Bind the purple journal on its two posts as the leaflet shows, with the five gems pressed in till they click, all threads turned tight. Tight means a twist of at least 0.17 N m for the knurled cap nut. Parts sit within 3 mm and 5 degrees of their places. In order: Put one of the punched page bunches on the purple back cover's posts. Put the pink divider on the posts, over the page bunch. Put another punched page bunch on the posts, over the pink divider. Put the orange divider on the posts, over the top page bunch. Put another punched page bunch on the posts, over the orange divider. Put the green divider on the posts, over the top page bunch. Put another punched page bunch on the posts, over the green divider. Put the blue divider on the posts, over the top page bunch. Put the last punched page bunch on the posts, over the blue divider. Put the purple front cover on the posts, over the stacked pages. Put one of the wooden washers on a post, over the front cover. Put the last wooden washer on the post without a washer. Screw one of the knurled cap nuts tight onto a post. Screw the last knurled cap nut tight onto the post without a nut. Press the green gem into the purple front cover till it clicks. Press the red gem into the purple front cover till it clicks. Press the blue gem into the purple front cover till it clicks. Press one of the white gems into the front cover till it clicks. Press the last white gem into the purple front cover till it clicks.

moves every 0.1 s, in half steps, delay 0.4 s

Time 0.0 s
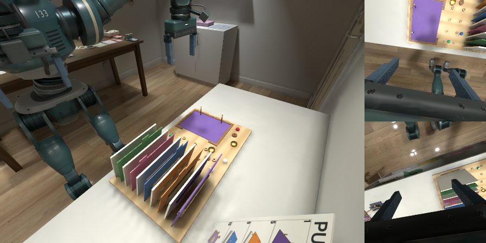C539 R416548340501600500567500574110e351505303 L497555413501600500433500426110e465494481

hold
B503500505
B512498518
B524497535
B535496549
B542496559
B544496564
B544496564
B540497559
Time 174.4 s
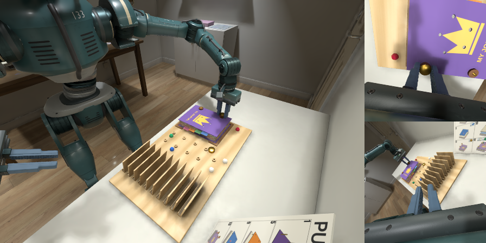C539 R431571310582542538521540411012e313535302 L540614402500600499434501575024e511544471

L500500500500608500500
L502500500500610500500
L502500500500602500500
L502500500500562500500
L500500500500522500500
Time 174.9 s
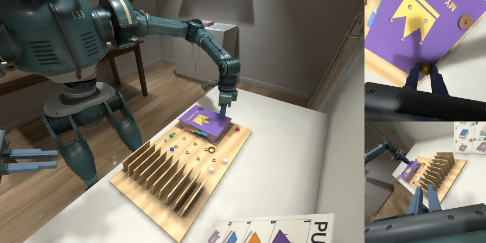C539 R431571310582542538521540411012e313535302 L540614402501600499531501595024e512543470

hold
hold
L500500500500498500510
L500500500500498500506
hold
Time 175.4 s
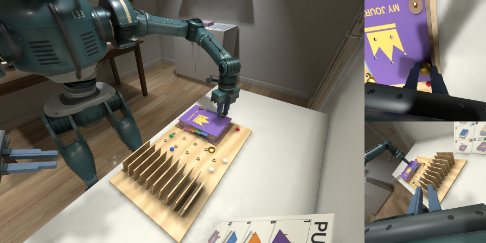C539 R431571310582542538521540411012e313535302 L540614402501600499585500552024e512543470

hold
L500500500500492500500
L500500500500454500500
L500500500500414500500
L500500500500394500500
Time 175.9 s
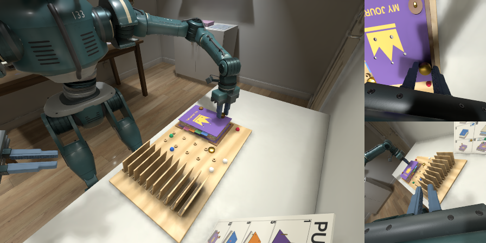C539 R431571310582542538521540411012e313535302 L540614402501600499585500553030e512543470

L500500500500390500500
L500502500500392500500
L500500500500392500500e500496502
L500500500500390500500
L500498500500390500500
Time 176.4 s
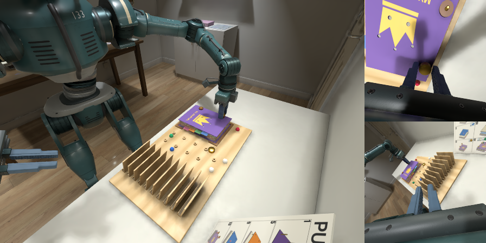C539 R431571310582542538521540411012e313535302 L541614402501600499545501589030e512544471

L498502500500390500500
L500500500500392500500
L500500500500392502500
L500500500500390500500
L500500500500390500500e500498500
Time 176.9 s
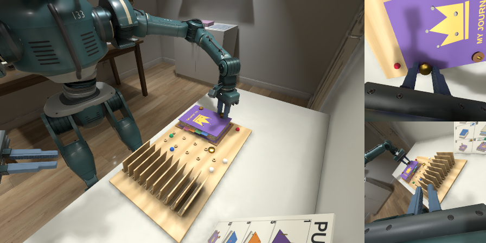C539 R431571310582542538521540411012e313535302 L540614402501600499445501583030e511544471

L500500500500392500500
L502500500500392500500
L500502500500390500500
L500500500498390500500
L500500500498392500500
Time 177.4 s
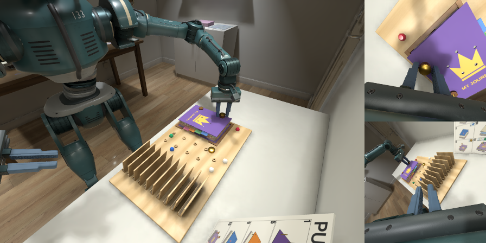C539 R431571310582542538521540411012e313534302 L540614402501600499400501494030e511545471

L500500500500390500500e502496498
L500500500500390502500
L502498500500390500500
L500500502500392500500
L500500500500392500500
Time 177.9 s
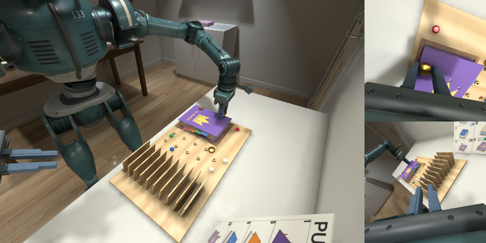C539 R431571310582542538521540411012e313534302 L541614402501600499455499411030e511546471

L500500500500392500500
L500500500500392500500
L500500500500390500500
L500500500498390500500
L500500500498398500500e500498502
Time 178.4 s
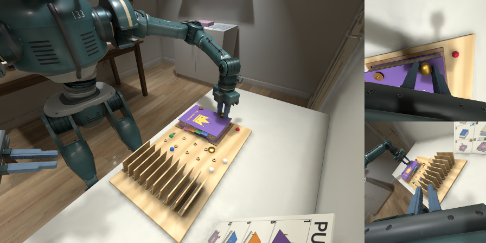C539 R431571310582542538521540411012e313534302 L541614402501600499555499416030e511546471

L498500500500438500500
L500500500500478500500
hold
L500500500
L500500500500502500470
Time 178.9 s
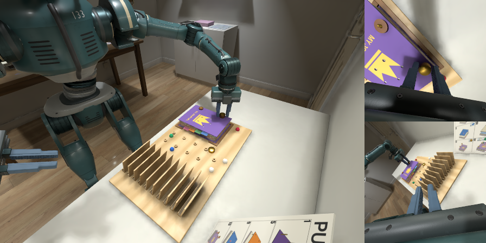C539 R431571310582542538521540411012e313535302 L541614402501600499600499503030e510547471

hold
hold
hold
L500500500500506500500
L500500500500546500500
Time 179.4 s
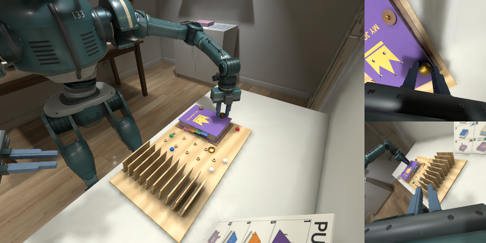C539 R431571310582542538521540411012e313535302 L541614402501600499599499512025e510547471

L500500500500588500500
L500500500500606500500
L500500500500610500500
L500500500500608498500
L500500500500608498500e502492500
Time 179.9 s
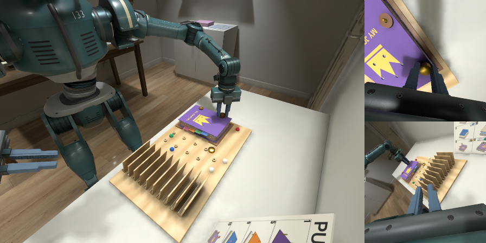C539 R431571310582542538521540411012e313535302 L541614402501600499600499497024e511547471

L500500500500610500500
L500500500500610500500
L500500500500610500500
L500500500500610500500
L500500500500610500500
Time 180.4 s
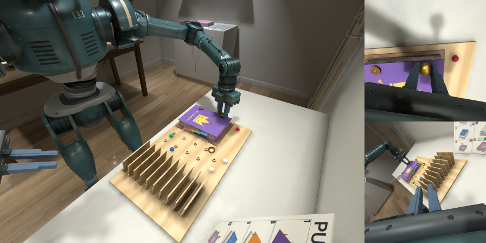C539 R431571310582542538521540411012e313535302 L541614402501600499550499413024e511546471

L500500500500610498500e502492500
L500500500500610498500
L500500500500610500500
L500500500500608500500
L500500500500608500500
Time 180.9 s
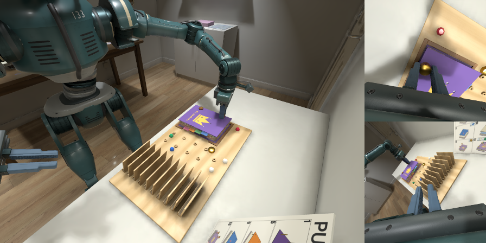C539 R431571310582542538521540411012e313535302 L541614402501600499449499414024e511546471

L500500502500610500500
L500500502500610498500
L500500502500610498500e502492500
L500500500500610498500
L500500500500610498500
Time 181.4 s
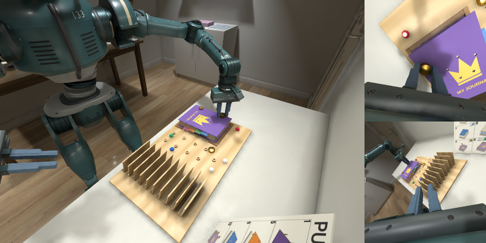C539 R431571310582542538521540411012e313535302 L540615402501600499400501500024e511545471

L500500500500610498500
L500500500500610498500
L502500500500610500500
L502500500500608500500
L502500500500608498500
